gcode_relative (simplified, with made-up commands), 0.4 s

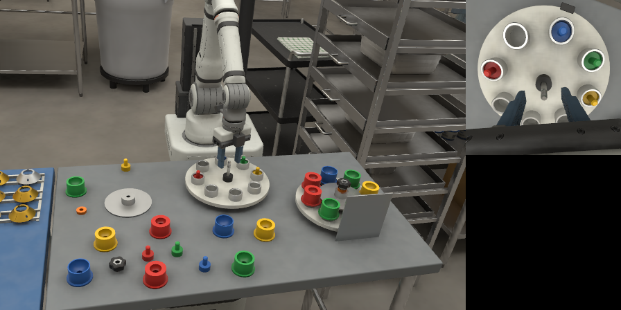R 395 19 100, 0 0 -100, -41 91 0, 54. Base. Camera 1642 -316 912, -82 23 -52, 21 97 10

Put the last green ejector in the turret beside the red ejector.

G91 G1 X49.3 Y-33.1 Z21.7
